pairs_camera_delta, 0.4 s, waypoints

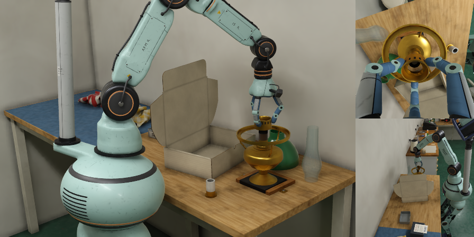R 294 4 1771, 6 95 31, -99 3 10, 51, tips 0 -32 146, 29 17 146, -31 17 146. Base. Camera 1592, -5 -95 -31

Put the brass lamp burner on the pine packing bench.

position x=-26 y=-17 z=-71 rotation rx=+0.8 ry=+12.2 rz=+4.5 grip=-15 thumb thumb_x=+0 thumb_y=+24 thumb_z=-10 index index_x=-33 index_y=-18 index_z=-19 middle middle_x=+35 middle_y=-17 middle_z=-18 | base forward=+0 left=+0 turn_left=+0.0
